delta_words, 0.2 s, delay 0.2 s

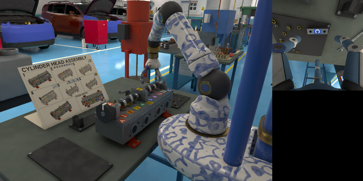R 111 398 1173, 3 100 5, -56 -2 83, 102, tips 0 -59 147, 51 30 147, -51 30 147. Base. Camera 507, 1 37 93, 100 -2 0

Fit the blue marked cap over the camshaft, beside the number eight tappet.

R left 1 down 41 near 1 tipnear 1 ccw 1 tipleft 1 close 1t500500500i500500500m500500500 B500500500
